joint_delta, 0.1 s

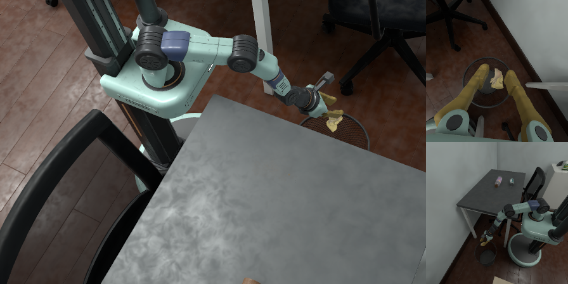R joints -22 89 70 135 23 23, 452 224 532, 44 47 -77, 73 -69 -1, 32. Torso joints 549. Camera 718 -563 1929, -34 34 -88, 87 47 -16

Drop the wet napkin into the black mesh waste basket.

R500500500500500500540
